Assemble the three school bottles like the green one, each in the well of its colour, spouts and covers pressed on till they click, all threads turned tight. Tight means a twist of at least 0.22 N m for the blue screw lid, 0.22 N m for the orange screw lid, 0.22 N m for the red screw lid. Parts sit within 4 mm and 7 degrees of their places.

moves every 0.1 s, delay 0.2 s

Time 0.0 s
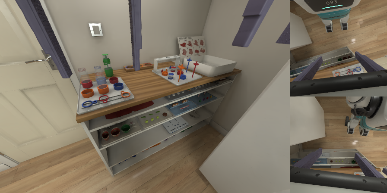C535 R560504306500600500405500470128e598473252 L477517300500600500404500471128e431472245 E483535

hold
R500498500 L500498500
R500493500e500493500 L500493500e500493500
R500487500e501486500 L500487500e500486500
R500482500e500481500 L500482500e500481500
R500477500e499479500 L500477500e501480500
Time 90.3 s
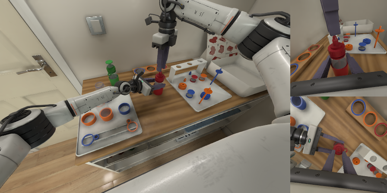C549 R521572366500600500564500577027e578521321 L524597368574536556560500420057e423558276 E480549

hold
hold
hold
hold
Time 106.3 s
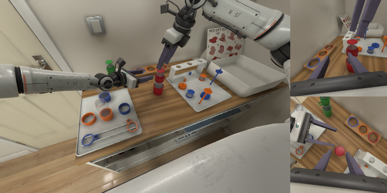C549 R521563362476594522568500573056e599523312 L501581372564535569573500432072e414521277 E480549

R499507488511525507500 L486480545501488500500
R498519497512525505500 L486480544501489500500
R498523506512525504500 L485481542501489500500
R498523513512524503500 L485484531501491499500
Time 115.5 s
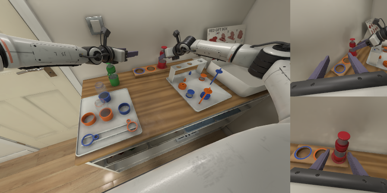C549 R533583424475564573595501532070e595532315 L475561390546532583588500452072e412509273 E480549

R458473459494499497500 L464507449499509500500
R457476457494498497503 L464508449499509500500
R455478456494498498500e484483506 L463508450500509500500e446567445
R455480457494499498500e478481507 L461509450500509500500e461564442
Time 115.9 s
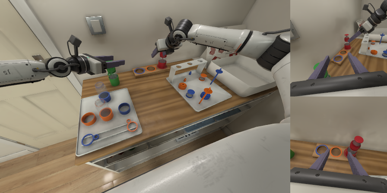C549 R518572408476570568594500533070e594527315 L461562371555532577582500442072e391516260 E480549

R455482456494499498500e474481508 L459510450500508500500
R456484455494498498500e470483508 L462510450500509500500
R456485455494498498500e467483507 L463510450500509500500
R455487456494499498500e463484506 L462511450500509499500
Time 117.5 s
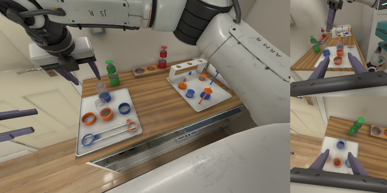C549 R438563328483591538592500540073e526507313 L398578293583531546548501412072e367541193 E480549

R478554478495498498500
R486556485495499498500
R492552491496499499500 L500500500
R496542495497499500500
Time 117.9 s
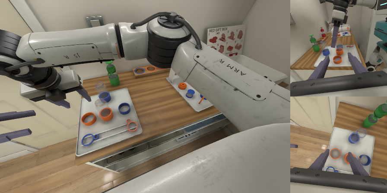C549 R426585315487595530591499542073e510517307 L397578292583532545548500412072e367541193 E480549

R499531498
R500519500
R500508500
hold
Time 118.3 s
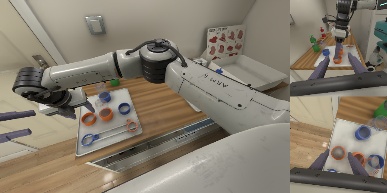C549 R424602313487596526590500543073e507528306 L397578292583532545548500412072e367541193 E480549

hold
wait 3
R501499501
hold
hold
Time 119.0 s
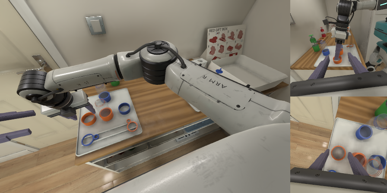C549 R424603314487596526590500543073e507529306 L397578292583532545548500412072e367541193 E480549

hold
R499509499
R498517499
R498520499
R499520500
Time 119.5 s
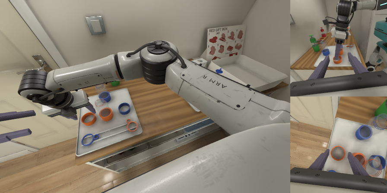C549 R424605313487596526590500543073e506531306 L397578292583532545548500412072e367541193 E480549

R500516500
R500511500
R500506500
hold
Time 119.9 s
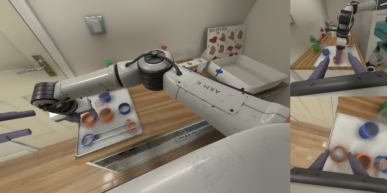C549 R424612313487596526590500543073e506534305 L397578292583532545548500412072e367541193 E480549

hold
R500500500500500500490
hold
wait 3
R500500500500500500495
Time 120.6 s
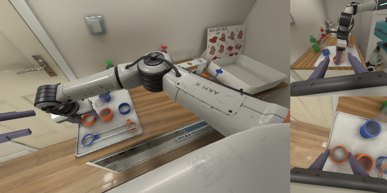C549 R424614313487596526590500543073e506535305 L397578292583532545548500412072e367541193 E480549

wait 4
R500487500
R500473500
R501460500
R502451500500499499500
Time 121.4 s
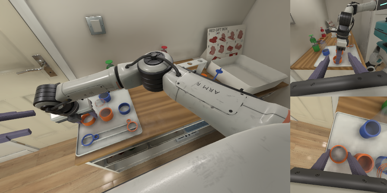C549 R424610313487595527590501543065e506532306 L397578292583532545548500412072e367541193 E480549

R506448502500493499500
R511449503500486500500
R518450504499483500500
R523452506499483500500
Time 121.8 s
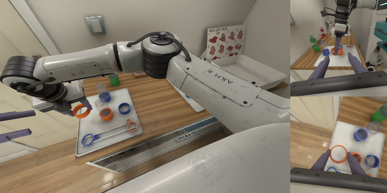C549 R425591314486596526588500547065e509523307 L397578292583532545548500412072e368541193 E480549

R528456507500483500500
R531461508500483499500
R532478508499484499500
R529498507499485499500
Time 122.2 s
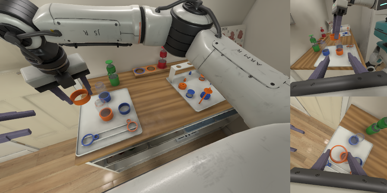C549 R435570316479595521572501569065e523513314 L397578292583531545548500412072e367541193 E480549

R518519504499491499500
R505533501
R500534500
R500526501
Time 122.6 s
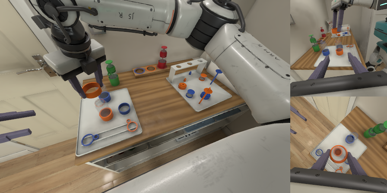C549 R447569319476596516556501583065e536516320 L397578292583532545548500412072e367541193 E480549

R500514500
hold
R500500500
hold
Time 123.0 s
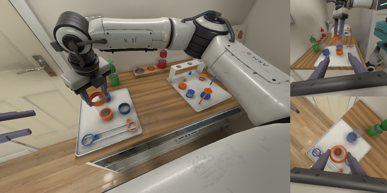C549 R447579319476596516557501582065e537520321 L397578292583532545548500412072e367541193 E480549

R500501501
R498505500497500496500
R496511500494500493500
R496514501494500492500
R498515501495500493500
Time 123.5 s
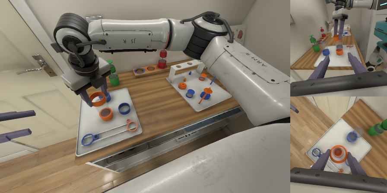C549 R446580319478597514557501582065e535520320 L397578292583532545548500412072e367541193 E480549

R499511501498500496500
R501508500
R502504498500500500500
R504502498500500501500
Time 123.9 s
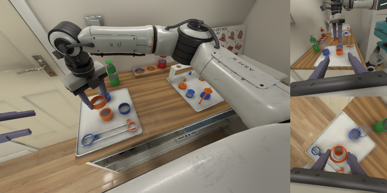C549 R445586319488599507557501582065e528523318 L397578292583532545548500412072e367541193 E480549

R503502498502500504500
R501503499505500507500
R500505500506500508500
R500509500504500507500
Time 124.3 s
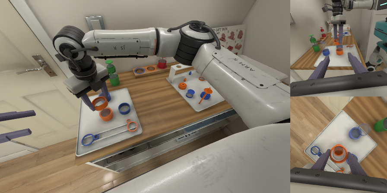C549 R446587319484598510557501582065e533524320 L397578292583532545548500412072e367541193 E480549

R500518500
R499525500
R499527500
R500526500
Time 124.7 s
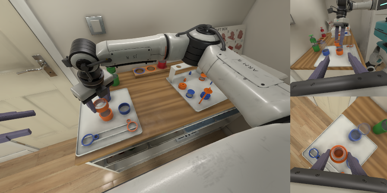C549 R446593319477596514557501582065e536528322 L397578292583532545548500412072e367541193 E480549

R500519500
R500511500
R500504500
hold
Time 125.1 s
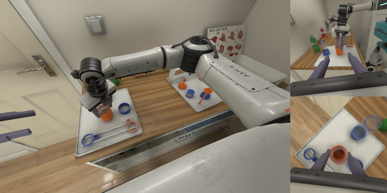C549 R446603319477596514557501582065e536532322 L397578292583532545548500412072e367541193 E480549

hold
R500501500500500500500
hold
R500501500500500500513
hold
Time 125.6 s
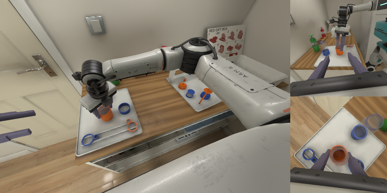C549 R446604319476596515557501582065e536532322 L397578292583532545548500412072e367541193 E480549

hold
hold
hold
R500499500
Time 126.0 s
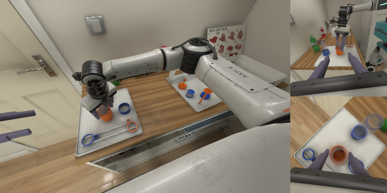C549 R446604319476596515557501582078e536532322 L397578292583532545548500412072e367541193 E480549

R500494500 L503495502
R500484500 L508486504
R500472500 L518484509
R501461500 L532490517
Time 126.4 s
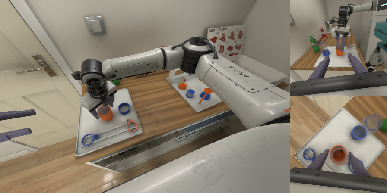C549 R446602319476596515557501582078e536532322 L398576293583532545548500412072e367541193 E480549

R508462497500499499490e507478500 L540499522
R521473491499497497500e516482502 L541508523
R533488486498496496500e523491504 L534512519
R540502483497495495500e528498505 L522512512
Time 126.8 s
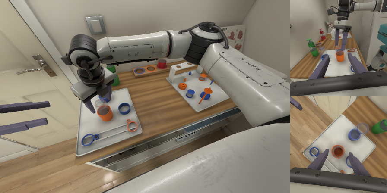C549 R449587318477596514556501583078e538524322 L412574300583532545547500412072e367542195 E480549

R543512481497495494500 L511509506
R543518481497495494500
R540523483497494494500
R534528486497495494500 L500500500
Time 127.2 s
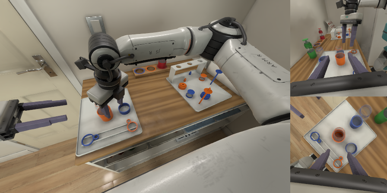C549 R469590309484598509548500588068e552523324 L421578305584532545547500412072e367545200 E480549

R525528490498496495500
R514524494498497496500
R506515497499498498500
R502507499
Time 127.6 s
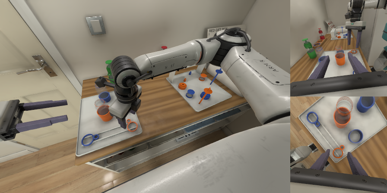C549 R480601304490599505542500591068e558529325 L421578305583532545548500412072e367545200 E480549

hold
hold
R499508499
R498517499
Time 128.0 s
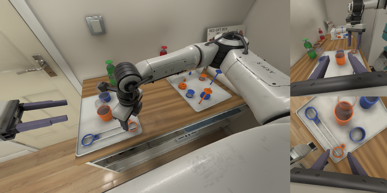C549 R481603304491599504542500591068e558530325 L421578305583532545548500412072e367545200 E480549

R498520499
R499519499
R500516500
R500511500
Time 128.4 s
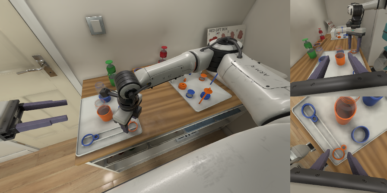C549 R480610303491599504542500591068e557533325 L421578305583532545548500412072e367545200 E480549

R500505500
R500502500
hold
R500500500500500500482
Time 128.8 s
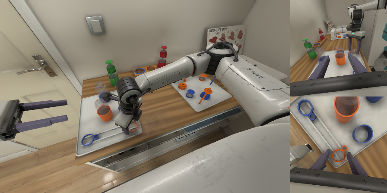C549 R480614303491599504542500591068e557536325 L421578305583532545548500412072e367545200 E480549

hold
hold
hold
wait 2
R500500500500500500496
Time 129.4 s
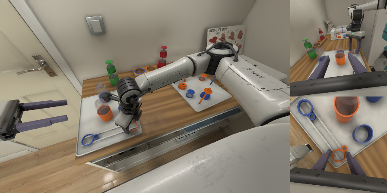C549 R480614303491599504542500591052e557536325 L421578305583532545548500412072e367545200 E480549

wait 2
R500490500500502500500
R499479501500507500500
R496470503500519500500e495482500 Le500500501
R493465505500530500500e489478499
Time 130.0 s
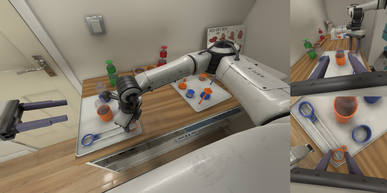C549 R480609304491599505546500589052e557534325 L421578305583532545548500412072e367545200 E480549

R488464507500536499500
R483465509500538500500
R479466511500538500500
R477469513500538500500
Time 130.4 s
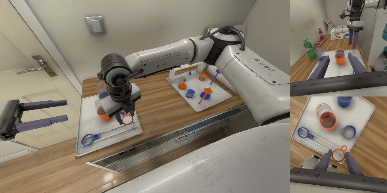C549 R475594307495599509584500554052e550524324 L421578305583532545548500412072e367545200 E480549

R474472514500538500500
R472475515500538500500
R470478516501538501500
R469482516501537501500
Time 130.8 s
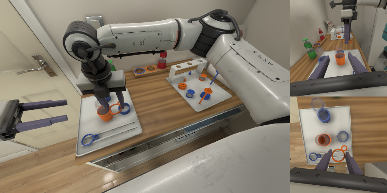C549 R465582312500600509600499505052e541519322 L421578305583532545548500412072e367545200 E480549

R469491516501536500500
R471502515501533500500
R482510509501524501500
R493515504501514501500
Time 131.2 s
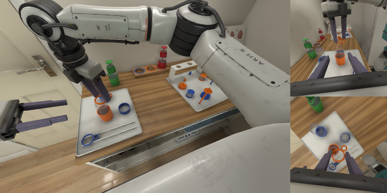C549 R450576319506600508584499445052e521515313 L421578305583532545548500412072e367545200 E480549

R499511502501506501500
hold
R500500501500500500500
hold
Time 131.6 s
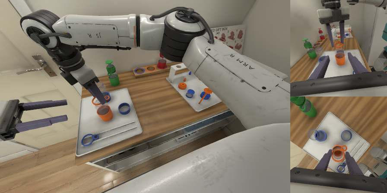C549 R448581320506599508576500435052e519517313 L421578305583532545548500412072e367545200 E480549

hold
R499502500496500503500
R498504500492501507500
R500504501491501508500 L500500500
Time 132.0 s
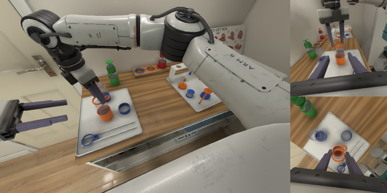C549 R448581320506600507576500435052e519517313 L421578305583532545548500412072e367545200 E480549

R501503501493500506500
R500503500496499503500
R499503499
R498502499
